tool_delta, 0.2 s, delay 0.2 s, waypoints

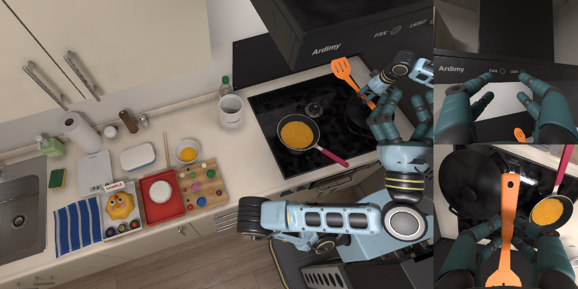R 584 911 671, -9 99 13, -83 0 -56, 15, tips 18 -12 130, 19 19 131, -19 16 131, -19 -14 130. L 330 405 287, 8 -42 90, 100 0 -8, 41, tips 19 28 131, 19 -28 131, -19 -28 131, -19 28 131. Base. Camera 2061, -5 89 45, 100 5 0

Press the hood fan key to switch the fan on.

R500499500500500500486t500526485i500457471m500456467r500540471 L512525567500500499499t500500500i500500500m500500500r500500500 B500500500
